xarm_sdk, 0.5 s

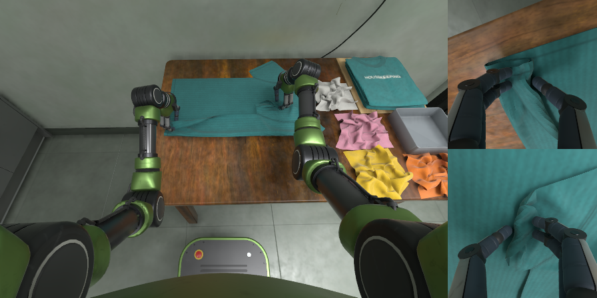R 755 -259 28, 0 0 -100, -92 -39 0, 31, tips 0 -25 146, 12 23 147, -12 23 146. L 635 217 29, 1 0 -100, 93 -37 0, 31, tips 0 24 145, 12 -24 147, -12 -23 146. Base. Head 0 60. Camera 102 0 738, 50 0 -87, 0 -100 0
right.set_servo_cartesian([754.7, -258.7, 27.7, -179.8, 0.0, -67.3])
right.set_gripper_position(209)
right.move_thumb(0.0, -25.1, 145.6)
right.move_index(11.5, 23.4, 146.6)
right.move_middle(-11.5, 22.5, 146.4)
left.set_servo_cartesian([635.1, 217.2, 29.0, 179.8, -0.3, 68.2])
left.set_gripper_position(208)
left.move_thumb(0.0, 24.5, 145.4)
left.move_index(11.5, -23.7, 146.6)
left.move_middle(-11.5, -23.2, 146.2)
base.move(0.0, 0.0, 0.0)
head.move(0.0, 60.1)

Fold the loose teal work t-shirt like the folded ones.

right.set_servo_cartesian([780.4, -259.3, 26.8, -175.7, -0.1, -67.3])
right.set_gripper_position(217)
right.move_thumb(0.0, -25.7, 145.9)
right.move_index(11.5, 24.3, 147.3)
right.move_middle(-11.5, 23.8, 146.7)
left.set_servo_cartesian([660.6, 221.1, 28.7, 179.8, -0.3, 68.2])
left.set_gripper_position(222)
left.move_thumb(0.0, 25.2, 145.0)
left.move_index(11.5, -24.0, 146.4)
left.move_middle(-11.5, -24.2, 146.2)
base.move(0.0, -0.1, 0.0)
head.move(0.1, 60.1)
